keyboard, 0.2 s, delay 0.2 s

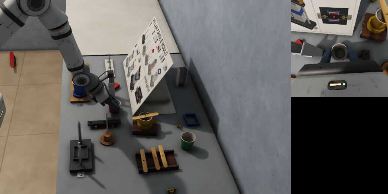R -72 981 1181, 59 79 20, 32 0 -95, 50. Base. Camera 1821, 4 62 78, 100 -6 0

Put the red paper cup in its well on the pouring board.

> a1 r8 x3
